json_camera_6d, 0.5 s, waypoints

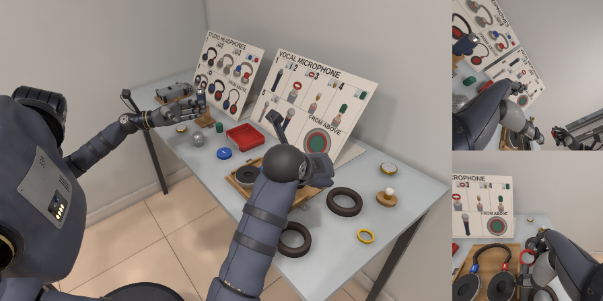R 187 54 671, -5 33 94, 97 -20 12, 21, tips 17 22 107, 17 71 108, 6 44 68, -10 41 60, -22 41 54. L -116 -122 864, 78 19 -60, -60 53 -60, 96, tips 15 12 123, 21 -106 124, 4 -106 125, -13 -107 122, -28 -104 102. Base. Camera 637, -9 -78 -62
{"right": {"position": [0.187, 0.054, 0.671], "rotation": [-0.228, -0.923, 0.311, 0.972, -0.200, 0.120], "gripper": 0.021, "thumb": [0.017, 0.022, 0.107], "index": [0.017, 0.071, 0.108], "middle": [0.006, 0.044, 0.068], "ring": [-0.010, 0.041, 0.060], "little": [-0.022, 0.041, 0.054]}, "left": {"position": [-0.116, -0.122, 0.864], "rotation": [-0.203, -0.828, -0.523, -0.598, 0.528, -0.603], "gripper": 0.096, "thumb": [0.015, 0.012, 0.123], "index": [0.021, -0.106, 0.124], "middle": [0.004, -0.106, 0.125], "ring": [-0.013, -0.107, 0.122], "little": [-0.028, -0.104, 0.102]}, "base": [0.000, 0.000, 0.000]}

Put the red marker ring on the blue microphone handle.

{"right": {"position": [0.187, 0.053, 0.673], "rotation": [-0.220, -0.926, 0.306, 0.974, -0.194, 0.113], "gripper": 0.017, "thumb": [0.017, 0.024, 0.105], "index": [0.017, 0.068, 0.107], "middle": [0.006, 0.044, 0.068], "ring": [-0.010, 0.042, 0.060], "little": [-0.021, 0.041, 0.055]}, "left": {"position": [-0.116, -0.122, 0.864], "rotation": [-0.204, -0.828, -0.523, -0.598, 0.528, -0.603], "gripper": 0.096, "thumb": [0.015, 0.012, 0.123], "index": [0.021, -0.106, 0.124], "middle": [0.004, -0.106, 0.125], "ring": [-0.013, -0.107, 0.122], "little": [-0.028, -0.104, 0.102]}, "base": [0.018, 0.001, 0.150]}
